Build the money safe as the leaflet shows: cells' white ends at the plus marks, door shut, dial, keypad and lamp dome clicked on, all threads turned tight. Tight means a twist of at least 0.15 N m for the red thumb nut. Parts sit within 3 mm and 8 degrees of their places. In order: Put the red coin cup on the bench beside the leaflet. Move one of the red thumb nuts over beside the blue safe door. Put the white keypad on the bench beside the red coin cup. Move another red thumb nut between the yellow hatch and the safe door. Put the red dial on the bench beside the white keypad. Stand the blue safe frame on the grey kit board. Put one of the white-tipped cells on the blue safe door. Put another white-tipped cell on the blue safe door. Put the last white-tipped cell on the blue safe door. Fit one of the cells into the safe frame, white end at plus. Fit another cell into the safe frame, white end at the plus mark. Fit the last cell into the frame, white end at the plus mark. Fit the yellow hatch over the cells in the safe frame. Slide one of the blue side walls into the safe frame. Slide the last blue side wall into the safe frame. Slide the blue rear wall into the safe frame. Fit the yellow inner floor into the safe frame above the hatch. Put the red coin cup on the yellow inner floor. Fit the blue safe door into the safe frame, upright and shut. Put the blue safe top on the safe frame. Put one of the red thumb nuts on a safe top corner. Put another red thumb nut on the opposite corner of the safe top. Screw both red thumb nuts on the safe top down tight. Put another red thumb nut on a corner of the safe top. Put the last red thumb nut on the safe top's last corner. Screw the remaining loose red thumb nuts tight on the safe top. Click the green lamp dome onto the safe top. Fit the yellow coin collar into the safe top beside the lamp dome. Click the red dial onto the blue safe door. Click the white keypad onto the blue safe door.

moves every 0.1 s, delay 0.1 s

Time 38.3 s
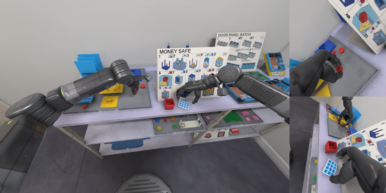C546 R560603342498600499410499543068t515505624i524588625m506588625r490541566l479540559e626562270 L487600356500600500484500401016t515469624i524438625m506438625r490460557l478459552e413568296 E496538

Lr500499499l500499499
R499498499
hold
Lr500498499
R499494499t500503500i500497500m500498500 L495499498
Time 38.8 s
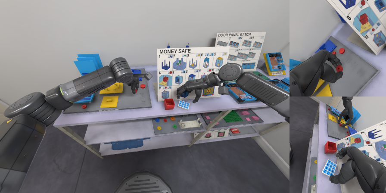C547 R560602342498600499410499543068t515505624i524588625m506588625r490541566l479540559e626562270 L487599356500600500484500401016t515469624i524438625m506438625r490459556l478458551e413567296 E496538

R499473499t500505500 L476499493500500499500
R499449499t500503500i500498500m500498500 L455499487e460501479
R498433499t500502500i500499500 L440499482e449500470
R498431498t500506500i500496500m500496500r500500499l500500499 L438500480500500499500e449500466
